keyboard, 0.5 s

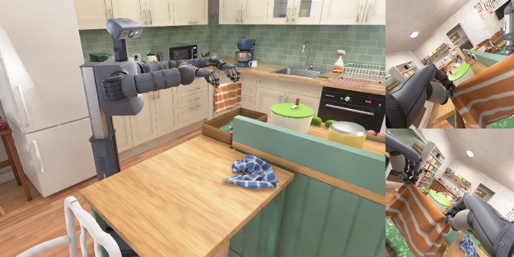R 139 373 1519, 57 81 -12, 78 -58 -24, 0, tips 17 40 124, 22 53 127, 4 45 124, -12 47 122, -27 49 109. L 267 374 1647, 37 82 -44, -58 57 58, 0, tips 12 -41 122, 21 -51 126, 5 -55 124, -13 -47 122, -28 -49 109. Base. Camera 679, -1 40 92, 100 2 0

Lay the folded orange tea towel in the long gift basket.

R> f54 w5 i1 j5 L> a1 f54 w3 i4 j4
